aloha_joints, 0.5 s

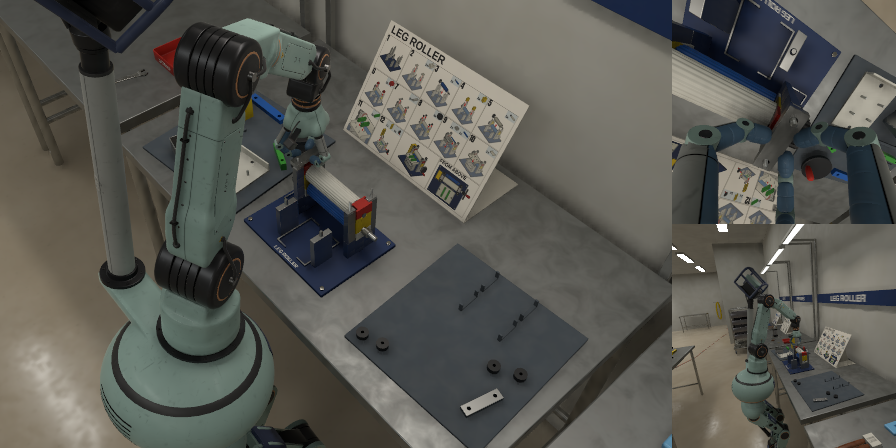R joints -25 3 118 -2 50 -64, 339 167 1019, 0 4 -100, 0 100 4, 24, tips 0 -23 132, 15 11 131, -15 11 130. Torso joints 257. Base. Camera -339 -729 2076, 43 50 -75, 76 -65 0
[-0.434, 0.058, 2.059, -0.036, 0.874, -1.119, 0.17, 0.000, -0.023, 0.132, 0.015, 0.011, 0.131, -0.015, 0.011, 0.130, 0.257, 0.000, 0.000, 0.000]

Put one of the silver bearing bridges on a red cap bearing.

[-0.433, 0.067, 2.068, -0.038, 0.855, -1.118, 0.22, 0.000, -0.027, 0.132, 0.019, 0.014, 0.131, -0.019, 0.013, 0.130, 0.257, 0.000, 0.000, 0.000]
